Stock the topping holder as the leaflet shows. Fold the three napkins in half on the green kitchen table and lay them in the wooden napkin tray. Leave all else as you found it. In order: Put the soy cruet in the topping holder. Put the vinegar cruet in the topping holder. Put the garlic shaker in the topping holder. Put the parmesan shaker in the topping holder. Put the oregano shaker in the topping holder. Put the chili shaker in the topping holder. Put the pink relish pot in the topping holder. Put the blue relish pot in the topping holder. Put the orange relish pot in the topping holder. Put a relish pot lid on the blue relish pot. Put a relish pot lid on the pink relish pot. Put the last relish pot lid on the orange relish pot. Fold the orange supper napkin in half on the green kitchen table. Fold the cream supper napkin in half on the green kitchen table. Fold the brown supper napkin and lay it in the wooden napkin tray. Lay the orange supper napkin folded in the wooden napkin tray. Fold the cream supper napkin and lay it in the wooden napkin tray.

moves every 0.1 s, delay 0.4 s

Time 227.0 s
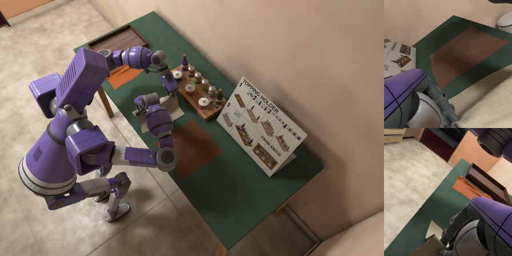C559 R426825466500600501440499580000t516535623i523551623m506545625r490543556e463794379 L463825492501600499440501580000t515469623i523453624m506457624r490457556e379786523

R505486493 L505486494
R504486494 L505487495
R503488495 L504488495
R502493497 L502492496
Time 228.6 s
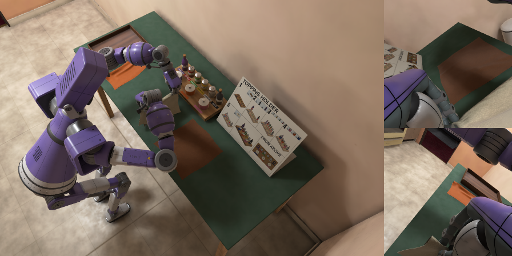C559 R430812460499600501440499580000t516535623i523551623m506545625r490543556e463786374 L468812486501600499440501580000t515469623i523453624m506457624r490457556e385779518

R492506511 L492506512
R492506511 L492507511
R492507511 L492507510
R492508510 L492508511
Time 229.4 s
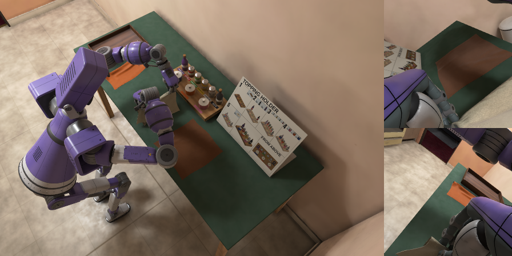C559 R425816467499600501440499580000t516535623i523551623m506545625r490543556e464788381 L463816492501600499440501580000t516469623i523453624m506457624r490457556e380782523

R492513511e499505511 L491513512
R491513512e499506512 L491513512
R490513512e498507514 L491514512
R491513512 L491513512
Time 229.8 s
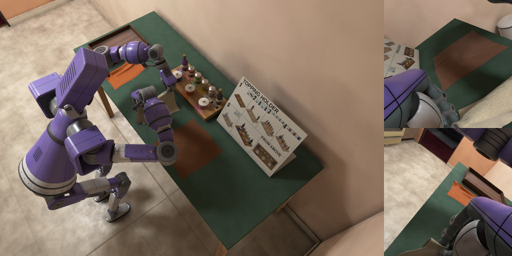C559 R422820471499600501440499580000t516535623i523551623m506545625r490543556e464790386 L460820497501600499440501580000t515469623i523453624m506457624r490457556e376784526

R491514512 L491514512
R491514512 L491514512
R491512512 L492513512
R492512511 L492512511
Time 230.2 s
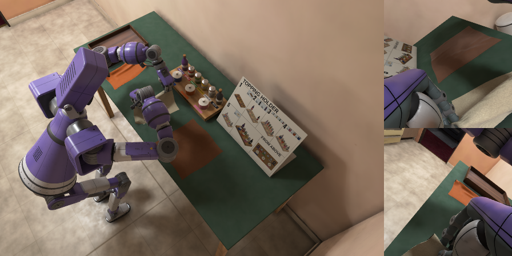C559 R419825476499600501440499580000t516535623i523551623m506545625r490543556e464792390 L456825501501600499440501580000t515469623i523453624m506457624r490457556e372786528

R492512511 L492511511
R492512510 L492512511
R492511510 L492512510
R493511509 L493510510
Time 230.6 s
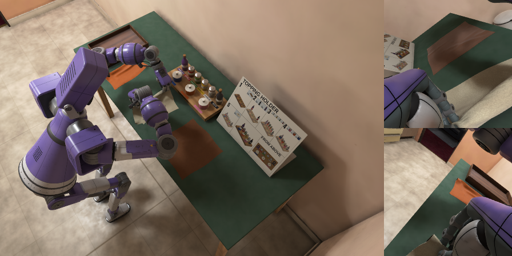C559 R415831481499600501440499580000t516535623i523551623m506545625r490543556e462796397 L452831507501600499440501580000t515469623i523453624m506457624r490457556e367790530

R493510509 L493510509
R493509509 L493510508
R494510509 L494510508501500500500
R494509507 L494509508
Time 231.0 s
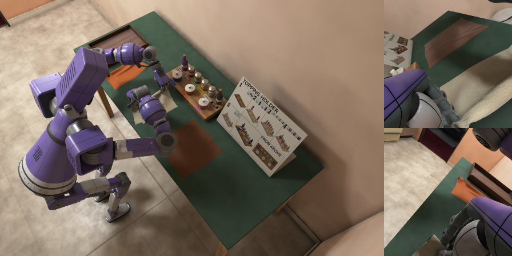C559 R412836485499600501440499580000t516535623i523551623m506545625r490543556e461798401 L449836511501600499440501580000t516469623i523453624m506457624r490457556e365793532

R496505504 L496506505
R499501502
hold
R500500500
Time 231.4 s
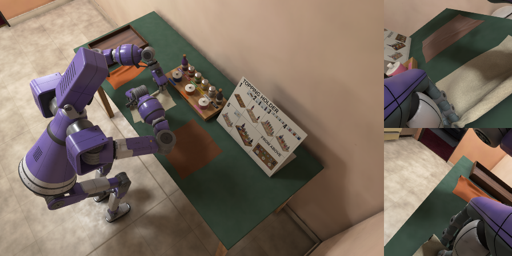C559 R409840489499600501440499580000t516535623i523551623m506545625r490543556e459801405 L447840514501600500440501580000t515469623i523453624m506457624r490457556e362795533

Lt500494499
Rt500502499i500503501m500502499r500499502 Lt500496500i500498501m500496501r500501502
Rt499497501i501509502m501512501r500499505 Lt500500501i501488502m501485502r500502506
Rt499493501i501513502m501519501r500499507 Lt499504501i502480502m501480501r500501507
Ri501511501m500517501r500500507 Li501483501m500483501r500500507
Rr500499505 Li500492499r500501505
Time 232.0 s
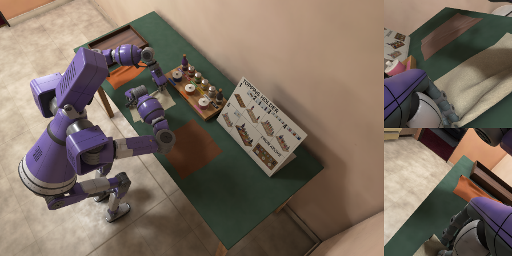C559 R408841490499600501440499580000t516535623i523551623m506546625r490543556e459802406 L446841515501600500440501580000t515468623i523453624m506456624r490457556e361795533

Rr500499503
Rm500501500r500499502
hold
hold
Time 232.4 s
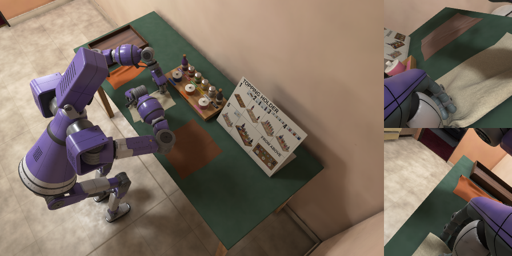C559 R408841490499600501440499580021t515529624i524565625m506565625r490541564e459802406 L446841515501600500440501580022t515472624i524434626m507435625r490459565e361795533

hold
R500494500t500494500i500506500m500505500 L500494500t500505500i500495501m500495500
R500487500t500489500i500511500m500511500e502490502 L500487500t500511500i500489501m500489500
R499483501t500484500i500515500m500516500 L500482501499500500500t500515500i500485500m500484500
R499483500i500512500 L500482500t500513500i500488500
R501482498 L501482498e501490501
R503481496t500497500 L503481496e502487501
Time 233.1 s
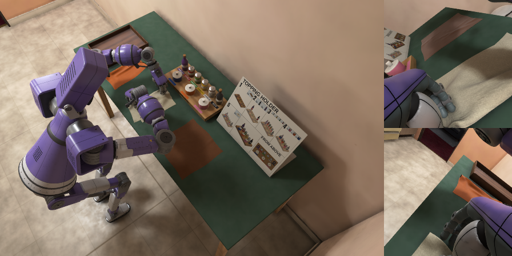C559 R408839490499600501440499580029t515525624i524569626m506569625r490540566e459800406 L446839515501600500440501580028t515475625i524432625m507432626r490460566e361794533

R505481494499501501500 L504482494
R507482492 L506482492
R507484491500500500500 L507483491
R506485491 L507485490
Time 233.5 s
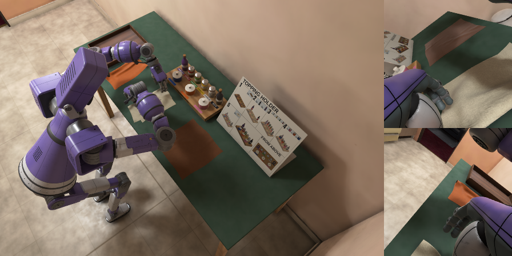C559 R408832490499600501440499580055t515512624i524582626m506583625r490540566e460797407 L446832515501600499440501580056t514488625i524418626m507418626r490460566e361791533

R506487492 L506487492
R505488493 L505488494
R503493496 L503493496
hold
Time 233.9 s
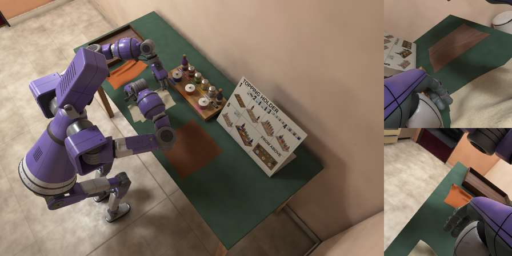C559 R411824486499600501440499580057t515510624i524583626m506583625r490540566e462792403 L449824511501600499440501580057t514489625i524418626m507418626r490460566e365787532

L500500500
hold
hold
Lt501502500i499496500m499504498
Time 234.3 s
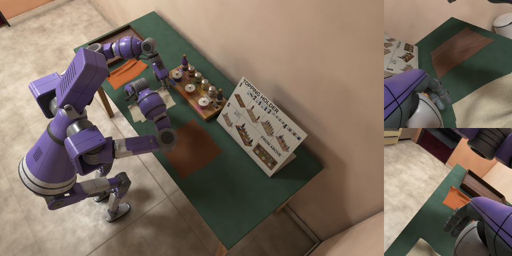C559 R413820484499600501440499580057t515510624i524583626m506583625r490540566e462791401 L450820509501600499440501580057t514489625i524418626m507418626r490460566e366785532

Lt501509501i497488501m498519489
Lt500517500i494482500m499532472
Lt500519498i494482497m500532461
Lt500513497i495490497m503518463
Lt500507498m501505480
Lm500502493
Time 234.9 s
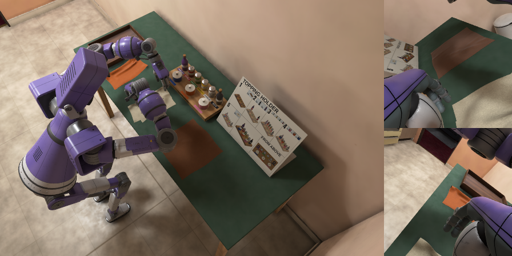C559 R413820484499600501440499580057t515510624i524583626m506583625r490540566e462791402 L450820509501600499440501580062t515499626i521405627m503438612r490460566e366785532

Lm500501496
hold
Rt500498500i499503500m500496499
Rt500492501i497510501m499479490
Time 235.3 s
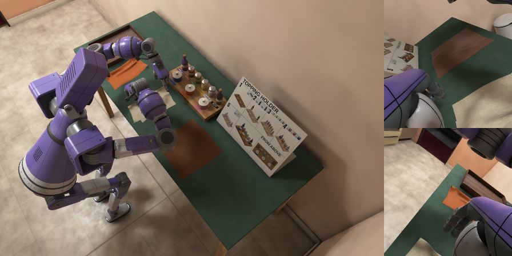C559 R413820484499600501440499580057t515510624i524583626m506583625r490540566e462791402 L450820509501600499440501580070t515512623i516398625m506456578r490460566e366785532

Rt500484501i494517500m499465471
Rt500481499i494518498m500468457
Rt500486497i494511497m501483465
Rt500493498m501495482
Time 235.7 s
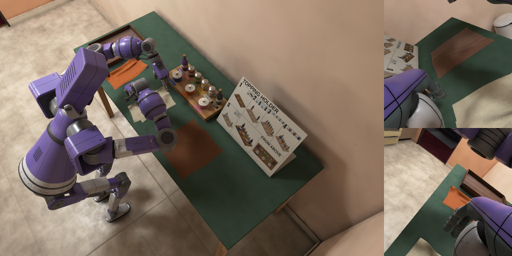C559 R413820484499600501440499580058t515509624i523585626m506580624r490540566e462791402 L450820509501600499440501580070t515513623i516398625m506457574r490460566e366785532

Rm501498493
Rm500500495
hold
B500498500
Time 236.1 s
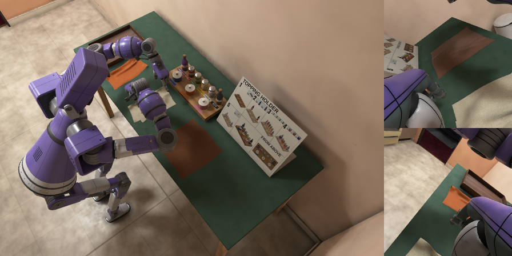C559 R413820484499600501440499580069t515489623i516604624m506544580r490540566e462791402 L450820509501600499440501580070t515513623i516398625m506457574r490460566e366785532

B500495500
B500491500
B500486500
B500481500
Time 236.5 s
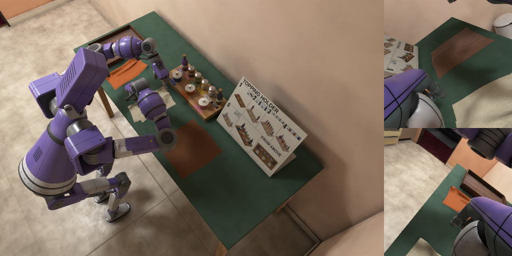C559 R413820484499600501440499580070t515488623i515602625m506543574r490540566e462791402 L450820509501600499440501580070t515513623i516398625m506457574r490460566e366785532

B500477501
B500474501
B500471501
B500468500
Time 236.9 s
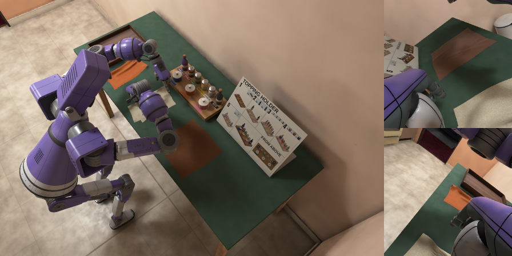C559 R415820480499600501440499580070t515488623i515602625m506543574r490540566e464791399 L453820505501600499440502580071t515513623i516398625m506457574r490460566e368785529

B500466500
B500464501
B500462501
B500461501
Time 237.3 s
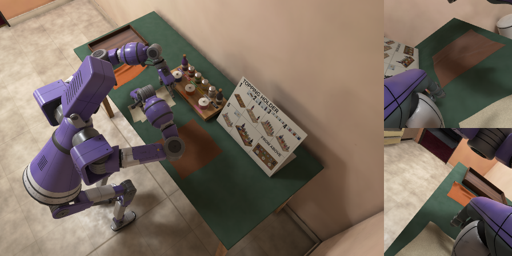C559 R422820471499600501440499580070t515488623i515602625m506543574r490540566e471791391 L459820497501600499440502580071t515513623i516397625m506457574r490460566e374785521

B500461501
B500461501
B500461500
B500462500
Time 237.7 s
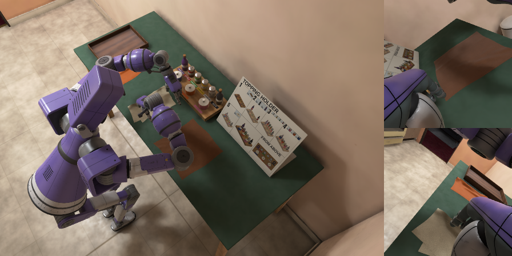C559 R431820459499600501440499580070t515488623i515602625m506543574r490540566e480791379 L469820484501600499440501580071t515513623i516397625m506457574r490460566e383785509

B500464501
B500466501
B500468501
B500471500
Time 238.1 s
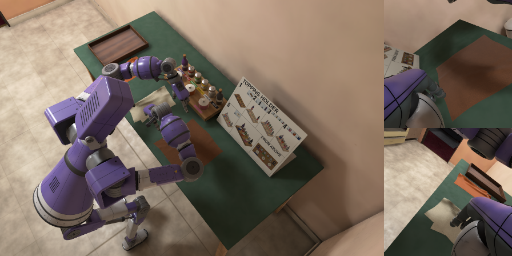C559 R442820444499600501440499580070t515488623i515602625m506543574r490540566e492791363 L480820470501600499440501580071t515513623i516397625m506457574r490460566e395785492

B500474500
B500478500
B500483501
B500486501
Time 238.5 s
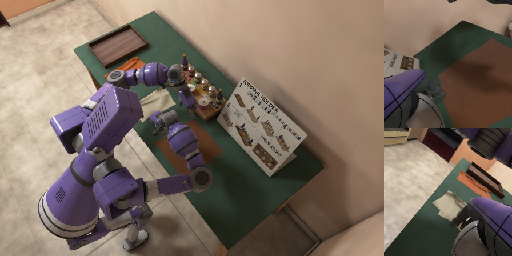C559 R450820433499600501440499580070t515488623i515602625m506543574r490540566e500791352 L487820459501600499439501580071t515513623i516397625m506457574r490460566e403785481

B500491500
B500495500
hold
hold
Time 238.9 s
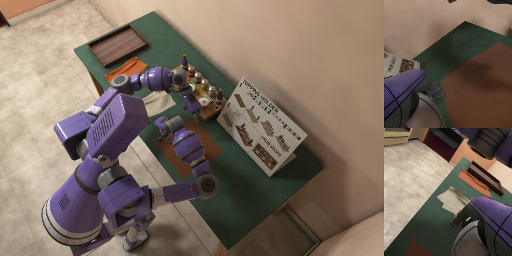C559 R455820427499600501440499580070t515488623i515602625m506543574r490540566e505791346 L492820453501600499439501579071t515513623i516397625m506457574r490460566e408785475

hold
hold
hold
hold
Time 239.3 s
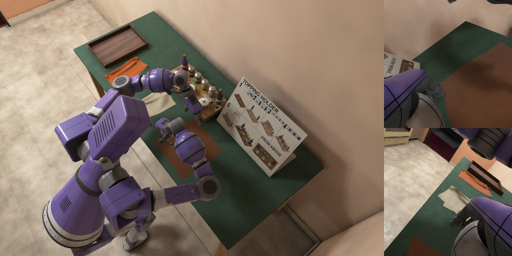C559 R455820426499600501440499580070t515488623i515602625m506543574r490540566e506791345 L493820452501600499439501579071t515513623i516397625m506457574r490460566e409785474

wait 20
R503504495t500502501i500498501 L503504495t500492502i499502501
R507508490t500507501i500493500 L507508491t500487502i499508501
R509511487t500512501i500489500 L509511487t500484501i499512501
R509511486t500514501i500490500 L510512487t500488500i500512500
R509512485i500489500 L510513486t500490500i500511500
R511512484i500495500 L511513485t500497500i500501500
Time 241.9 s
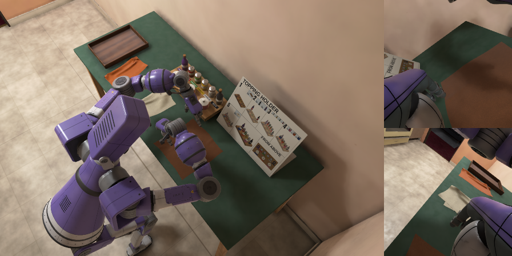C559 R457822424499600501440499580066t515490623i515598626m506543574r490540566e506792342 L494822450501600499439501579063t515506624i515400625m506457574r490460566e410786473

R512514483t500503498i500496500 L511513484500501500500t500492500i500506500m500500498r500500499
R512514483t500503500i500500499 L512514483t500497500i500504500m500499500r500500501
R511515484i500494500m500500499r500500499 L511516485i500503500r500499500
R510515486t500501500i500499500m501500500r500499500 L510516487i500501500m500500501r500500501
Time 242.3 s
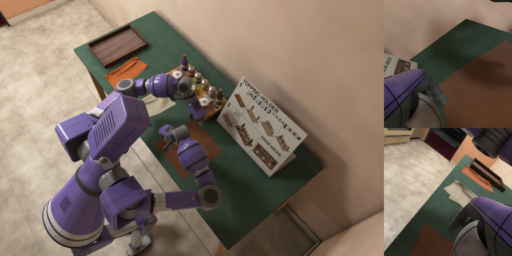C559 R460826419499600501440499580045t515504626i515586626m506543574r490540566e507794336 L498826445501600499439501579043t515493625i515413626m506457574r490460566e413788471

R508517488t500502499m500500501r500499500 L508517489t500498500i500503500r500500499
R506517491m500500501r500500501 L506517492t501494499i501508499m500500498r500500498e505505495
R504517494t500499500i500499500r500501500 L504517495t500501500i500499500m500500501r499500500
R502516497t500504500i500495500m500500499r500501499 L502515497i500497500m500500501r500500501
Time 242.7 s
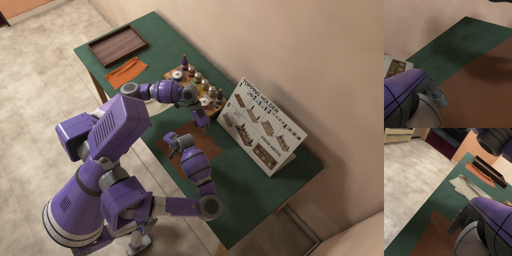C559 R465832412499600501440498580041t515507625i515582625m506543574r490540566e506797327 L502832439500600499440501580038t515489625i515416626m506456574r490460566e417791468

R501510499t500502500i500501500r500500499 L501510498
Ri500502500r500499500
Rr500500501
R500500500m500500501
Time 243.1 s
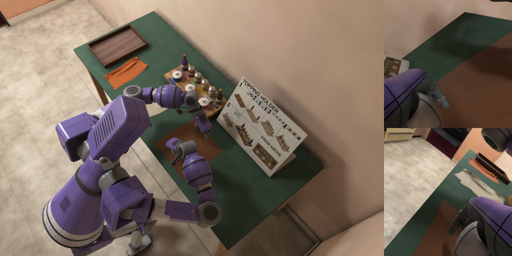C559 R467839409499600501440499580040t515508624i515582625m506543575r490540566e505800321 L505840435500600499440501580034t515487624i515420625m506456574r490460565e420794465

hold
R500501500 L500501500
R500502500 L500502500
R500503500
R500503500 L500502500
R500502500 L500503500
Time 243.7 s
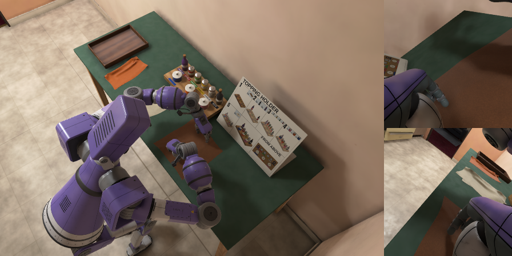C559 R467841409499600501440499580038t515510624i515583625m506543575r490540566e505801320 L505841435501600499440501580037t515489625i515417625m506456574r490460566e420795465

R500502500
hold
R500502500500501500500 L500502501
Rt500501501
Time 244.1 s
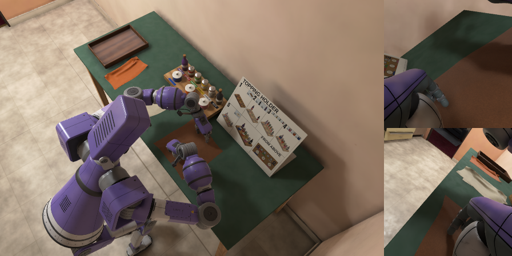C559 R467842408499600501440499580038t515510624i515583625m506543575r490540566e505802320 L505842435501600499440501580038t515489625i515417625m506456574r490460566e420796465

hold
Rt501503500i500497500 L500502500t500497500i500503500
Rt501504500i500495500 Lt500495500i500505500
Rt500504500 Li500505500
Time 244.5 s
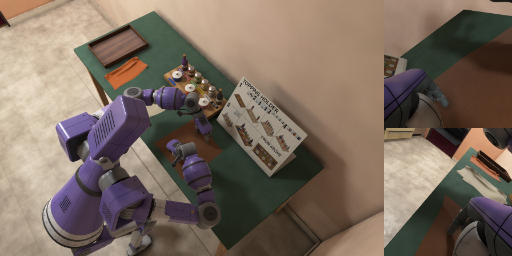C559 R467842409500600501440499580038t515510624i515583625m506543575r490540566e505802320 L505842435501600499440501580037t515489625i515417625m506456574r490460566e420796465

Ri500495500 Li500505500
Rt500505500i500495500 Lt500495500i500505500
Ri500495500 Li500505500
Ri500495500 Li500505500
Ri500494500 Li500505500
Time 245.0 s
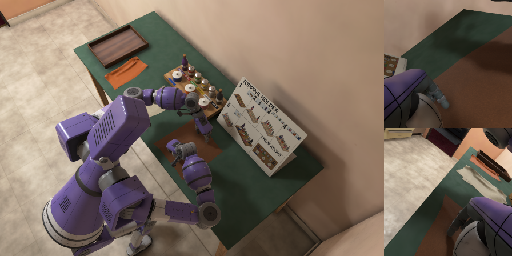C559 R467842408500600501440499580036t515511624i515579625m506543575r490540566e505802320 L505842435500600499440501580034t515488625i515422625m506456574r490460566e420795465

Lt500495500i500505500
Rt501500500i500493500 Lt500494500i500505500
Lt500499500i500505500
Ri500492500 Li500506500
